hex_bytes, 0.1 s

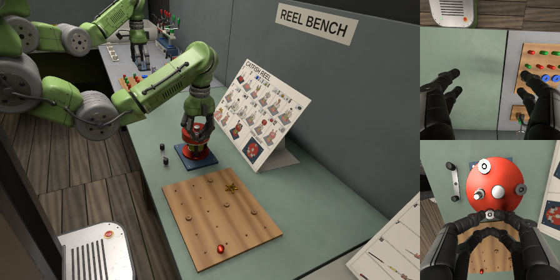R -13 460 677, 0 100 0, 94 0 35, 11, tips 18 -13 145, 18 14 145, -18 5 145, -18 -5 145. L -299 385 1141, 0 100 0, -43 0 90, 108, tips 18 62 147, 18 -62 146, -18 -62 147, -18 62 147. Base. Camera 588, 3 57 82, 100 -6 0

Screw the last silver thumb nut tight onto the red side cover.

7FE8087FF8017FF7A0E9C8007C981580084781A8008498218007B7821800800800800800800243800800800800800800800800800800800800800800800
